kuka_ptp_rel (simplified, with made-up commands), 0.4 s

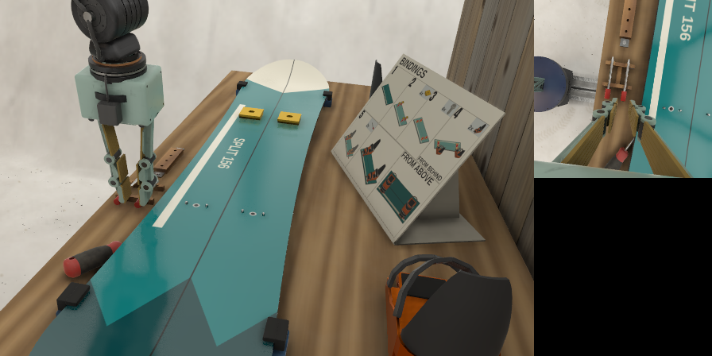R joints 94 37 106 12 38 -103, 15 -742 22, 12 0 -99, -1 -100 0, 28. Torso joints 20. Base. Camera -760 -1088 483, 88 11 -46, 15 -99 7

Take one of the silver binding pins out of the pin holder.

PTP_REL {A1 -0.07, A2 1.39, A3 0.52, A4 0.54, A5 -1.88, A6 -0.60}
